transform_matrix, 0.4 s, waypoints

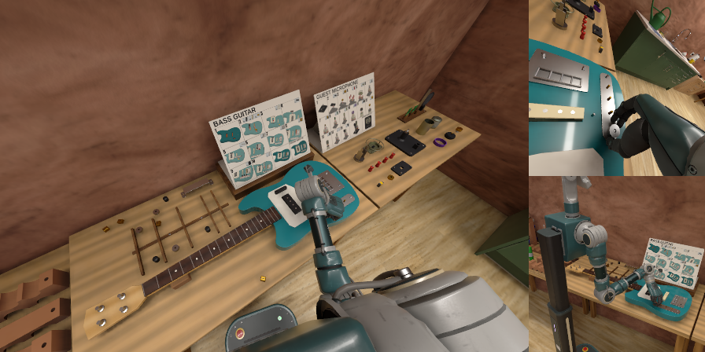R 384 -356 73, 0 1 -100, -27 -96 -1, 24, tips 14 25 125, 23 65 125, 5 63 125, -11 43 56, -22 42 51. Base. Head -17 53. Camera 124 -25 769, 58 -18 -80, -30 -95 0
matrix: 0.964 -0.265 0.001 0.384 -0.265 -0.964 0.006 -0.356 0.000 -0.006 -1.000 0.073; gripper: 0.024; thumb: 0.014 0.025 0.125; index: 0.023 0.065 0.125; middle: 0.005 0.063 0.125; ring: -0.011 0.043 0.056; little: -0.022 0.042 0.051
base: 0.000 0.000 0.000
head: -0.301 0.921

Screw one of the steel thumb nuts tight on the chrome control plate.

matrix: 0.781 0.624 0.003 0.383 0.624 -0.781 0.000 -0.355 0.002 0.002 -1.000 0.073; gripper: 0.025; thumb: 0.013 0.025 0.124; index: 0.023 0.066 0.125; middle: 0.005 0.065 0.125; ring: -0.011 0.043 0.055; little: -0.021 0.041 0.052
base: 0.000 0.000 -0.001
head: -0.303 0.921
